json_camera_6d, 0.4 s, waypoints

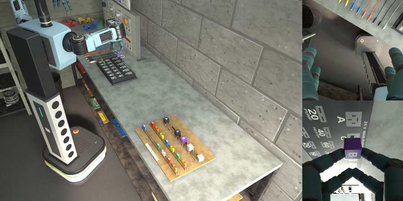R -249 -370 1817, 23 95 24, 87 -31 39, 19, tips 18 -17 129, 19 18 130, -19 4 126, -19 -5 126. L -663 -697 1761, -1 78 63, 85 34 -41, 112, tips 19 66 131, 19 -66 131, -19 -66 131, -19 66 131. Base. Camera 1828, 1 -78 -63
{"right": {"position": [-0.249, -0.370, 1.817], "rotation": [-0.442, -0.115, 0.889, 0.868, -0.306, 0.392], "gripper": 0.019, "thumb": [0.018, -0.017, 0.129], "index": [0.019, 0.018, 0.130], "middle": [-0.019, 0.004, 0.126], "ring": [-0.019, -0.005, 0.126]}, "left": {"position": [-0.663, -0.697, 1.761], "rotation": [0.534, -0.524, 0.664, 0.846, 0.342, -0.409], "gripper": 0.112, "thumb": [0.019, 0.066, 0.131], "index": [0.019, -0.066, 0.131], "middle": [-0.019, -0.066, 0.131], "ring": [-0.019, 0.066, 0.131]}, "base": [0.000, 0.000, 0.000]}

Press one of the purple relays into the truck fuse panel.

{"right": {"position": [-0.278, -0.398, 1.865], "rotation": [-0.445, -0.124, 0.887, 0.866, -0.312, 0.390], "gripper": 0.004, "thumb": [0.019, 0.012, 0.113], "index": [0.019, -0.027, 0.097], "middle": [-0.019, -0.026, 0.102], "ring": [-0.019, 0.025, 0.102]}, "left": {"position": [-0.664, -0.697, 1.761], "rotation": [0.533, -0.524, 0.664, 0.846, 0.341, -0.410], "gripper": 0.112, "thumb": [0.019, 0.066, 0.131], "index": [0.019, -0.066, 0.131], "middle": [-0.019, -0.066, 0.131], "ring": [-0.019, 0.066, 0.131]}, "base": [0.000, 0.000, 0.000]}
